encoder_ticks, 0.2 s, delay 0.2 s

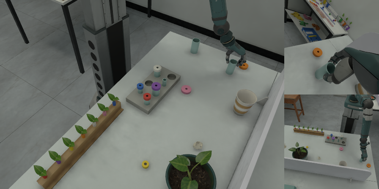R joints -27 82 78 -16 0, 602 292 76, 0 0 -100, 89 45 0, 36, tips 15 21 124, 24 72 125, 7 73 125. Torso joints 858. Base. Camera 918 -742 938, -45 46 -76, 72 70 0
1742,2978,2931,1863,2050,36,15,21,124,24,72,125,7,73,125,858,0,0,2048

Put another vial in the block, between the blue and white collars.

1772,2904,3051,1815,2053,21,16,28,123,23,69,125,7,69,124,858,0,0,2048
